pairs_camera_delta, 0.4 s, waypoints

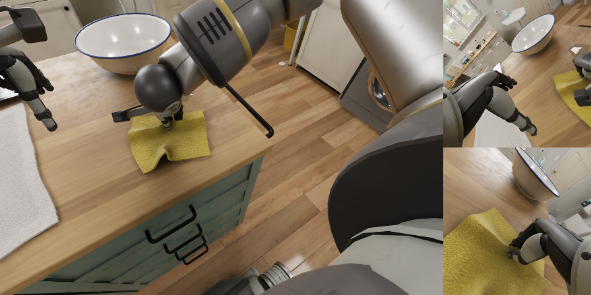R -139 -63 506, 0 58 81, -29 -78 56, 1, tips 13 27 105, 19 40 105, 4 41 104, -11 39 102, -23 40 92. L -271 -68 305, 0 58 82, 52 69 -49, 81, tips 13 10 103, 18 -89 104, 3 -90 105, -11 -90 102, -24 -88 86. Camera 1251, 0 -58 -82

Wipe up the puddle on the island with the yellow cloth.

R: position x=-6 y=-53 z=+41 rotation rx=-0.1 ry=+3.7 rz=+5.3 grip=-1 thumb thumb_x=+2 thumb_y=+23 thumb_z=-8 index index_x=-3 index_y=-11 index_z=-5 middle middle_x=+0 middle_y=-4 middle_z=-2 ring ring_x=+0 ring_y=+0 ring_z=+0 little little_x=+0 little_y=+0 little_z=+0 | L: position x=+0 y=+0 z=+0
